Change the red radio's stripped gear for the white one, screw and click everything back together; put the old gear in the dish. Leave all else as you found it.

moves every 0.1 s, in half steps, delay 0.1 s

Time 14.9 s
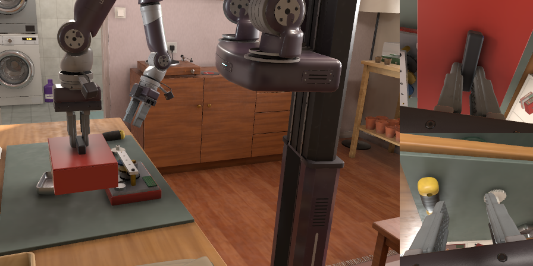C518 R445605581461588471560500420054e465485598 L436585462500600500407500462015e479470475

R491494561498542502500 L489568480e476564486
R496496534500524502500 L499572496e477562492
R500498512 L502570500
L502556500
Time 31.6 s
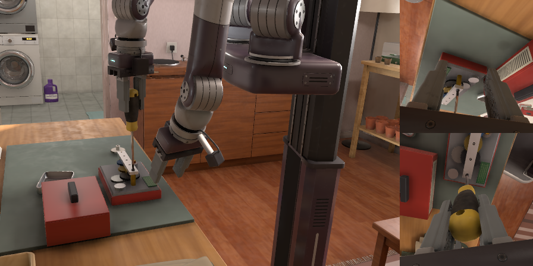C518 R462566483499600500563501578032e495469531 L486595455471588537421500439049e514477449

R504502503500384500500
R503502505498384500500
R503502505498384500500
R501502504500392500500
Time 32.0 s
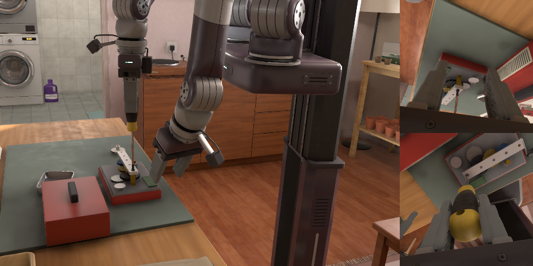C518 R462566482499600499484501599032e495469531 L486595455471588538421500439049e514477449

R502502502500432500500
R501502504500474500500
hold
hold
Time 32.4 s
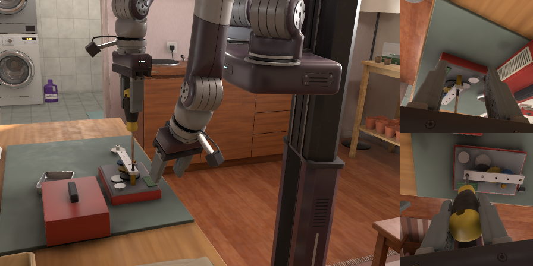C518 R462566482500600498438501578032e494469531 L486595455471588537421500439049e514477449

R502496502
R502490502502506500500
R502488502502548500500
R504492503502594500500
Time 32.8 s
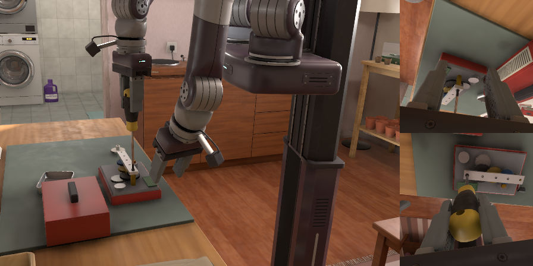C518 R462565482500600499439501579032e495469531 L486596454471588538421500439049e514477449

R503496505500616502500
R501498504500618502500
R502498502502618500500
R502498502502620500500
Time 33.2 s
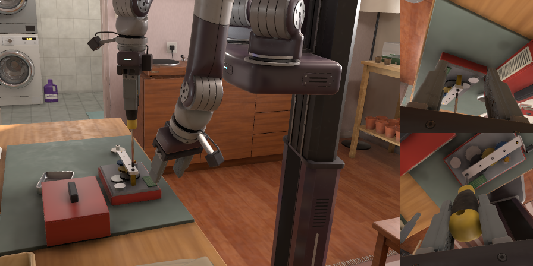C518 R462565483499600499511501599032e495468531 L486595455471588537421500439049e514477449

R502498502502622502500
R502496502500620502500
R503498505500620500500
R501498504500620500500
